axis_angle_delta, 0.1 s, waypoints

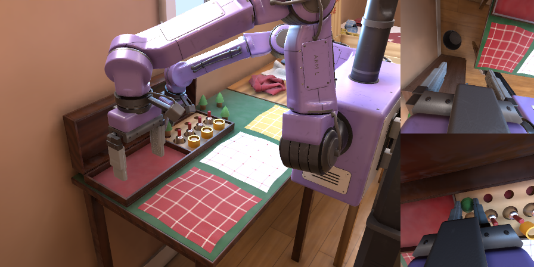R 636 65 69, 29 0 -96, 0 -100 -1, 29. L 329 476 268, 0 0 -100, 0 -100 0, 94. Base. Camera -137 888 692, 52 -69 -51, -79 -61 0

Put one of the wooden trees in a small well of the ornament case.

right position: 0.0 0.0 -0.7; gripper: 2.8
base: 0.0 0.0 -0.1
